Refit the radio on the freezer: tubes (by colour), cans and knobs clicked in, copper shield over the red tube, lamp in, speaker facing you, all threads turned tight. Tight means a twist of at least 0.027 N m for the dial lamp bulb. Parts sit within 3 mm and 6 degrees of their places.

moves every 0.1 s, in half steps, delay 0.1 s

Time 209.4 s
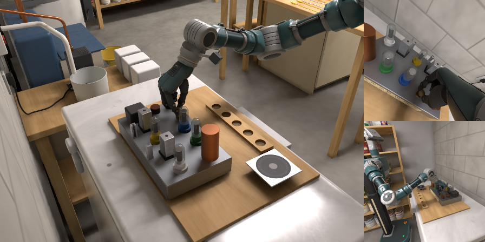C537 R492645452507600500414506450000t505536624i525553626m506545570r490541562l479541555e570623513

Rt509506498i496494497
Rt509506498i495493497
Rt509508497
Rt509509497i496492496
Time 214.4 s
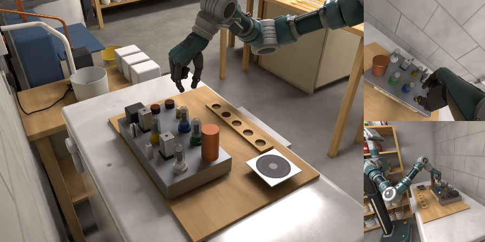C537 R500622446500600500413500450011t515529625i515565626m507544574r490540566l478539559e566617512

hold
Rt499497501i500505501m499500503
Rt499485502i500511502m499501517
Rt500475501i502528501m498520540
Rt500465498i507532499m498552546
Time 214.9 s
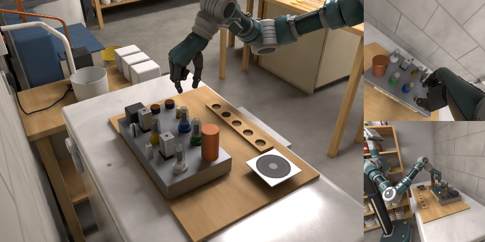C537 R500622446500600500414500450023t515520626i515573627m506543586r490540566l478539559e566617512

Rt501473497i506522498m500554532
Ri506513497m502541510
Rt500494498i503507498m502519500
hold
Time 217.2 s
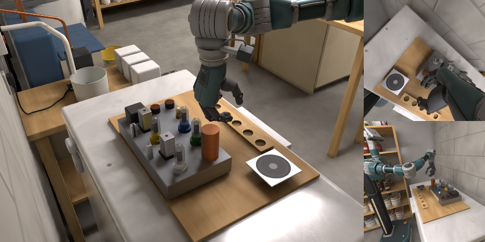C537 R527616408560572535438569464026t515528624i523569625m506569625r490540565l479539559e547586475

R537544445516498470500t500504499i500496499m500497499r500500498l500500499e510484421
R539560446511500479500t500499500i500499500m501500500r500499500l500500501e511496430
R535584453506500487500t500503500i500498500m500498500l500499500e511504449
R530600461t500499501i500500501m500500501l500500501e510514465
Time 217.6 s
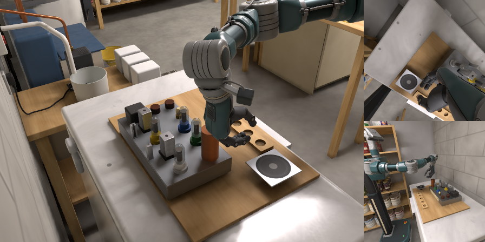C537 R534625398572555542452584472021t515530624i523565625m506566625r490540565l479539559e548582459

R522608473t500501500i500499500m500499500
R515600482t500499500
R509578492
R505554497
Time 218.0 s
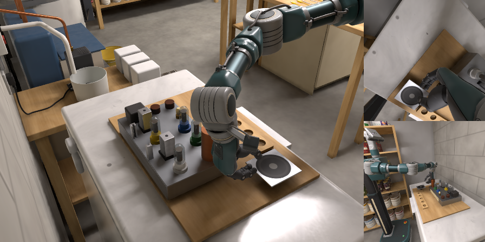C537 R537645393573554542454584473019t515530624i523564625m506565625r490540566l479539559e550588454

R503526499
hold
hold
hold
hold
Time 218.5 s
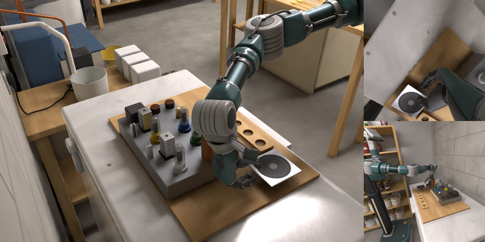C537 R537650393573554542453584472020t515529624i523564625m506565625r490540566l479539559e551592453

hold
hold
R504498501
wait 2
R503500499
hold
R504508501
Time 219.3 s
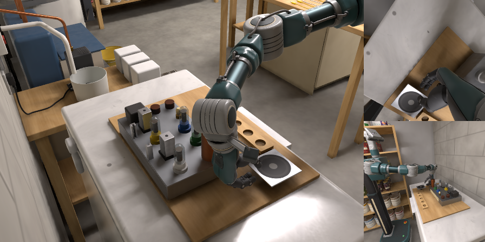C537 R537650393573554542453584472020t515529624i523564625m506565625r490540566l479539559e551592453

R509522505
R515530511500502500500
R523526514
R528516516
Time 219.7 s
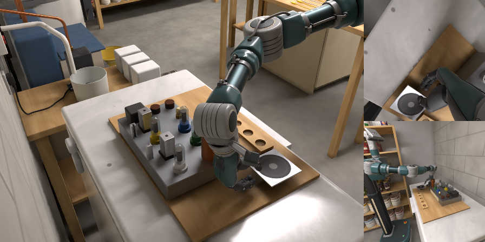C537 R539654394573554542453584473020t515529624i523564625m506565625r490540566l479539559e551594455

R530508516
R525500513t500504500i500495500m500496500e495498521
hold
R504494499i500495500m500496500
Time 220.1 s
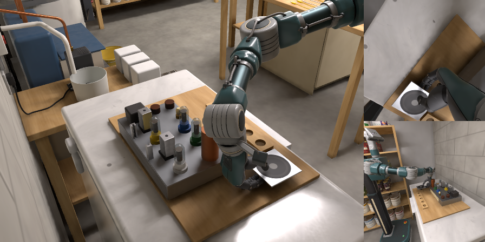C537 R544656397573554542453584473018t515530624i523563625m506564625r490540566l479539559e550595460

R503496499t500503500i501500500m500496500
Rt500503500m500496500
Rt500503500i500501500m500495500
Rt500503500m500501500
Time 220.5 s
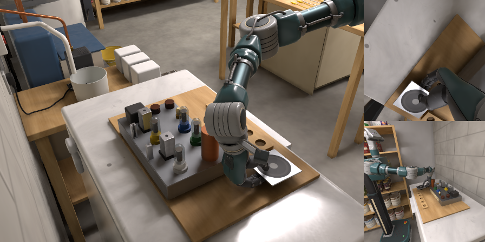C537 R544656397573554542453584473010t515534624i524560626m506559625r490540566l479539559e549595461

Rt500503500m500502500
Rt500503501
Rt499503501
Rt499504500
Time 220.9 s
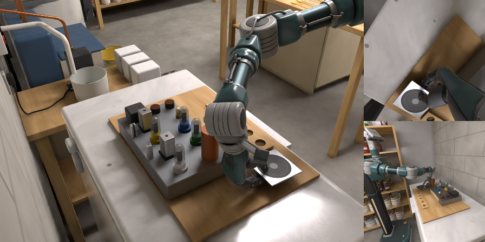C537 R544655397573554542453584473007t516538624i524560626m507560626r490540566l479539559e549595461

Rt500503499i500498499m500498499
Rt501509496i499494498m499494498r500501499l500500499
R503494499499500502500t502517493i498490497m499490496r500500497l500500497
R503472499497500508500t503522490i498489496m499488495l501500497
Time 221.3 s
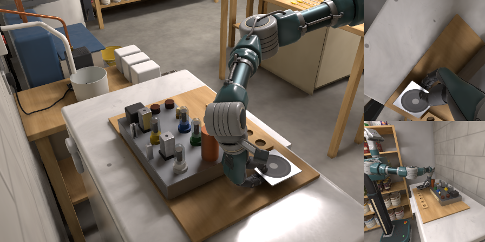C537 R544656397573554542453584473003t515541624i524559625m506559625r490540565l479539559e549595461

R502444501493500515500r500500497
R499412502489500521500i499489496r500500497l501501498
R494392504485500527500t502520491l500500498
R485382506482500530500r500500497l500500498e488428549
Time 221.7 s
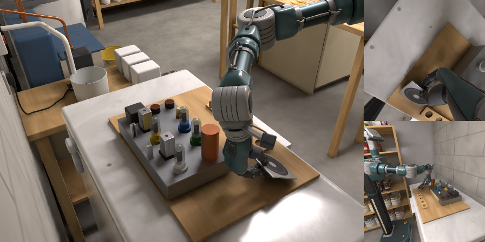C537 R544649398569560540448580470000t515543623i523557625m506557625r490540562l479539556e548590466

R478382509481500532500i498491497l500500498e492430548
R466388512481500532500r500501497l500501498e497440547
R455398514480500533500e500448544
R443412519480500533500
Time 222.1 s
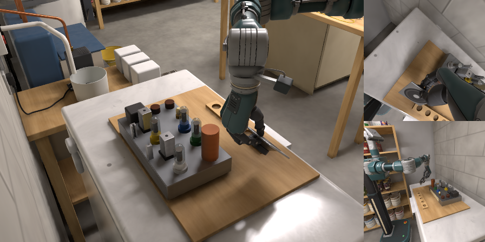C537 R538624399552580530431560460000t515543623i524556625m506557625r490540559l479540553e546576476

R433420524480500533500m500490495r499501499l500501498
R422430526482500534500
R413440528482500534500
R406454528483500532500r500501499
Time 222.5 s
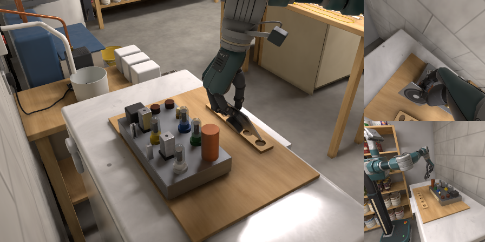C537 R524609403532593518419537454000t515543623i524556625m507557625r490541557l478541551e547569486

R403466531482500530500
R399476532484500528500e507502536
R398482533485500527500
R397488531485500527500
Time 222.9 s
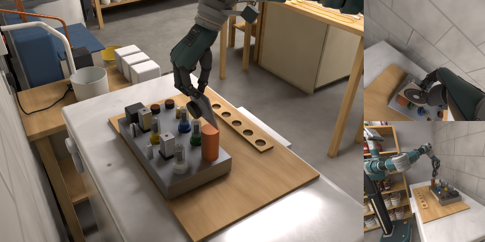C537 R503602409512599507414514451000t515543623i524556625m507557625r490542556l478542551e548568494

R399496532484500528500
R406512530483500532500
R417526527481500532500
R436544521485500525500
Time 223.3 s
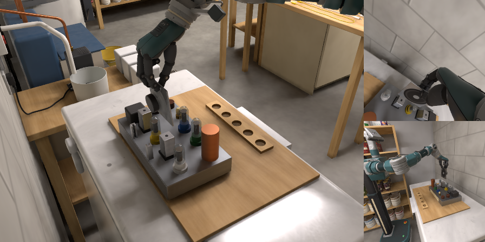C537 R482601416493600496414492450000t515543623i524556625m507557625r490542556l478542551e549572499

R451556515491500514500e503534509
R473556506e499524497
R489542501499500504500
R501522498
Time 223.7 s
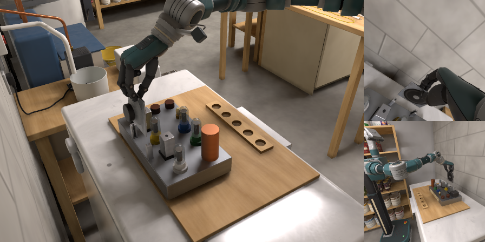C537 R470610419482598489415479451000t515543623i524556625m507557625r490542556l478542551e550579502

hold
hold
R504498499
hold
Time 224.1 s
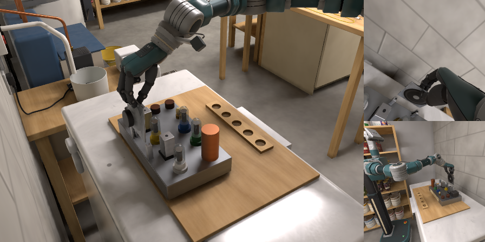C537 R470614419481597489416478451000t515543623i524556625m507557625r490542556l478542551e550580502

R504500499503500499500
R502504501504502495500
R501508503506502494500
R501508503506502494500
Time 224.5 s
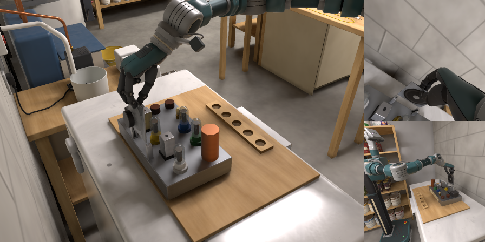C537 R469615420483598491415480452000t515543623i524556625m507557625r490542556l478542551e550580501

R504506501504500495500
R504506499
R504508499t501520491r500501500
R503508499
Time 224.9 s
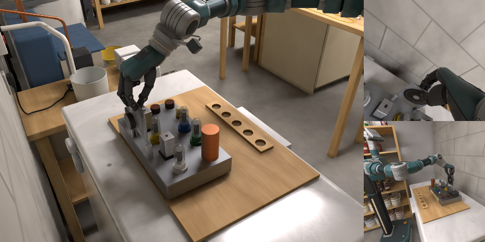C537 R470617420486599493414484451000t515543623i524556625m507557625r490542556l478542551e550580500

R503510499
R503510497
hold
hold
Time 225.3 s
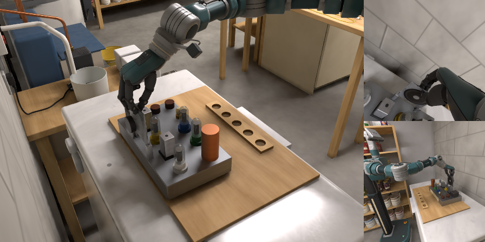C537 R469620420486599493414484451000t515543623i524556625m507557625r490543556l478542551e550581500

R504496499
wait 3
R503508499
R503522499
R503532499
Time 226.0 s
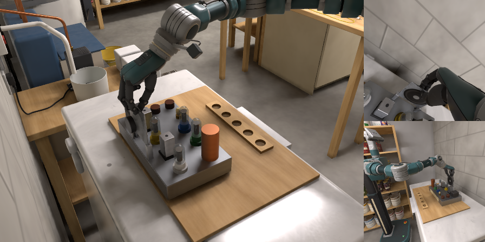C537 R470620420486599493414484451000t515543623i524556625m507557625r490543556l478542551e550581500

R503532499
R504526499
R504520499
R504512499
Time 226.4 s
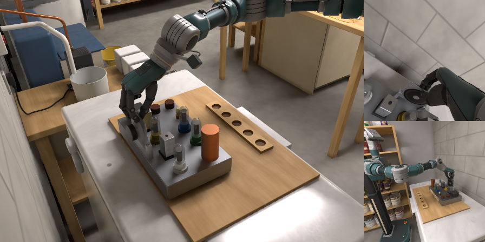C537 R469627420486599493414484451000t515543623i524556625m507557625r490543556l478542551e550585500

R503508499
R503504499
R503504499
hold
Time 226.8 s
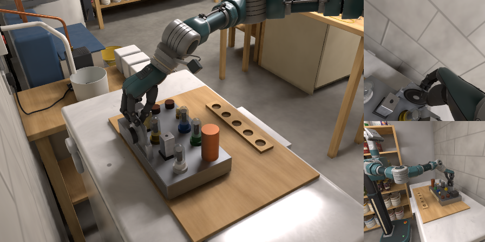C537 R469629420486599493414484451000t515543623i524556625m507557625r490543556l478542551e550586500

hold
R503500499t500510496i499495498m499495497
R503498499t500499500i500499500m500499500
Ri500501500m500501500
R504496499t500499500i500502500m500502500
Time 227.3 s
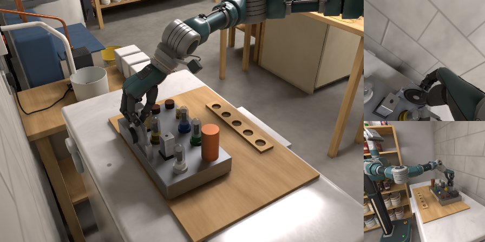C537 R469629420486599493414484451000t515542624i524557625m507557625r490543556l478542551e550586500

Rt500499500i500503500m500502500
R504492499t500498500i500503500m500503500
R503474499501500498500t500489500i500508500m500508500r500499502l500500502e497484495
R504450499501500496500t500488500r500498506l500499503e494470492
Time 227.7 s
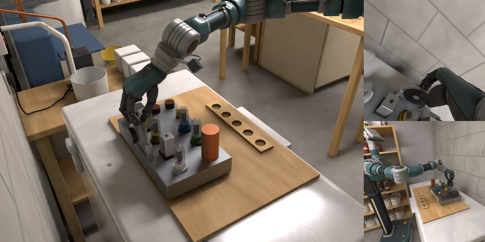C537 R470628420486599493414484451006t515539624i524560625m507560625r490543556l478542551e550586500

R511426504504500493500i500504500m500504500r500499505l501498506
R524416510505500491500r500499503
R545418523506500489500t500493500i500505500m499505500r500500502l500500503
R566434537506500489500t500488500i500511500m499511500r500500502l500500502
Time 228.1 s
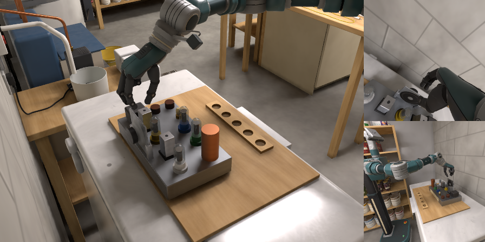C537 R472614421491599495413490451023t515528624i524566625m507566625r490541562l479540557e549579500

R582452544505500491500t500484500i500515500m500515500r500500502l500500502
R587466548505500491500t500486500i500513500m500513500r500500502l501499502e525482563
R586480546504500493500r500500502l500500501e528488562
R579484541504500493500l500500501e528490556
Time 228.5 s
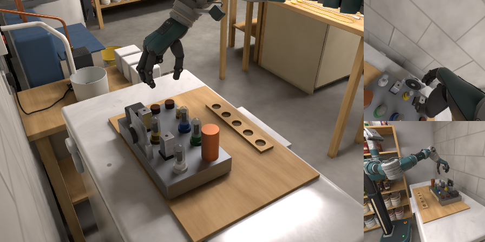C537 R488605431497600499413497451056t515512624i524582625m506582625r490541564l479539559e553574511

R565492532r500499501e523498544
R547494524501498496500e520496534
R527498513e509500516
R511498504501500498500e503504505
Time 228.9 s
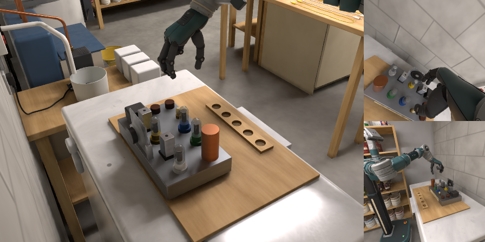C537 R499604437499600500413499450060t515509624i524584625m506584625r490540566l478539560e559572520

hold
hold
hold
hold
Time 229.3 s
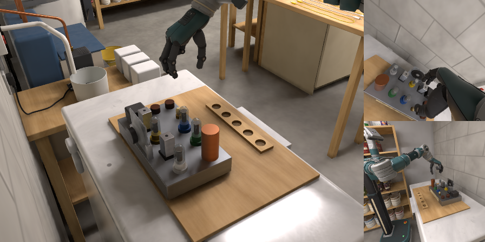C537 R500603437500600500413500451060t515509624i524584625m506584625r490540566l478539560e559573521

hold
hold
hold
hold
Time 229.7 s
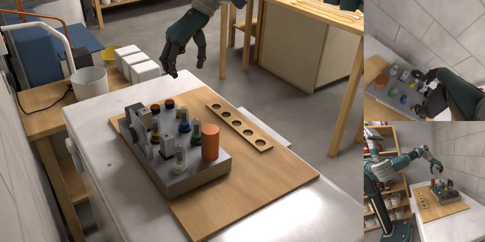C537 R500603437500600500413500451060t515509624i524584625m506584625r490540566l478539560e559573521

hold
hold
hold
hold
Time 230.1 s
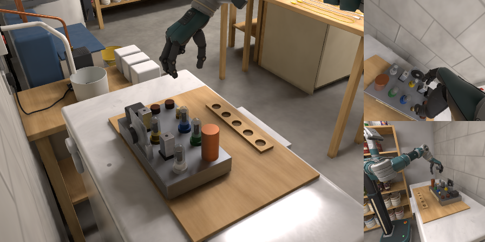C537 R500603437500600500413500451060t515509624i524584625m506584625r490540566l478539560e559573521

done
